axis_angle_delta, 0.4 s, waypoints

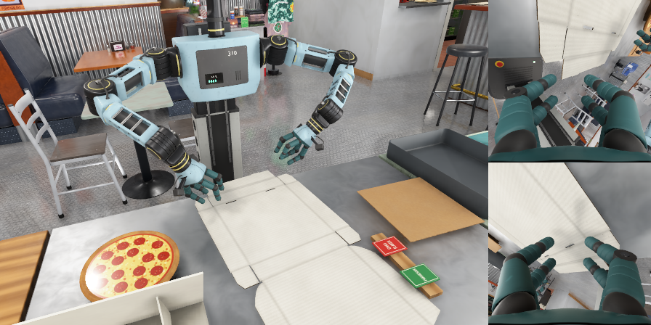R 523 -175 76, -2 50 -87, -59 -71 -39, 43, tips 19 -30 131, 19 29 131, -19 30 131, -19 -30 131. L 388 130 71, -10 -72 -68, 26 -68 68, 39, tips 19 28 131, 19 -27 131, -19 -27 130, -19 27 131. Base. Camera 1296 -306 622, -83 26 -50, 32 95 -5

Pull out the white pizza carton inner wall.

right position: -2.7 -2.2 1.0; rotation: 0.50 -0.20 0.84 19.6; gripper: 4.2; thumb: 0.0 0.0 0.0; index: 0.0 -0.1 0.0; middle: 0.0 -0.1 0.0; ring: 0.0 0.0 0.0
left position: -3.3 -1.1 -3.8; rotation: -0.41 0.74 -0.53 0.5; gripper: 3.8; thumb: 0.0 -0.1 0.0; index: 0.0 -0.1 0.0; middle: 0.0 -0.1 0.1; ring: 0.0 0.0 -0.1
base: 0.0 0.0 0.0
